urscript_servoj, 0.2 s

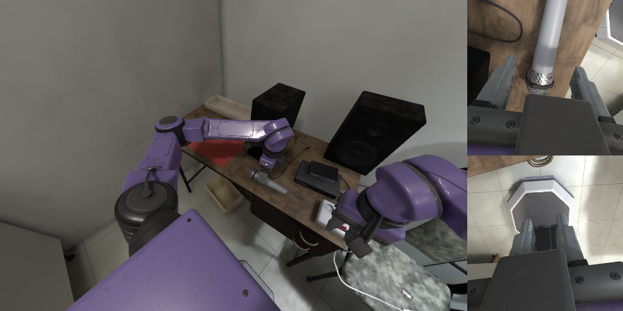R joints 146 23 57 119 113 78 -138, 364 -45 195, 1 0 -100, 12 -99 0, 30. L joints 73 59 107 116 44 118 120, 450 218 78, 0 0 -100, -97 -24 0, 71. Torso joints 602. Base. Camera 105 56 595, 46 47 -76, 71 -70 0
servoj([2.5483, 0.4012, 0.9947, 2.0787, 1.9690, 1.3640, -2.4152]) # right
rq_move(174) # right
servoj([1.2804, 1.0222, 1.8616, 2.0307, 0.7623, 2.0581, 2.0959]) # left
rq_move(62) # left
set_torso([0.602])
set_base([0.000, 0.000, 0.0000])

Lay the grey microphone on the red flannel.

servoj([2.5482, 0.4014, 0.9944, 2.0784, 1.9697, 1.3666, -2.4178]) # right
servoj([1.2731, 1.0262, 1.8632, 2.0320, 0.7620, 2.0473, 2.1013]) # left
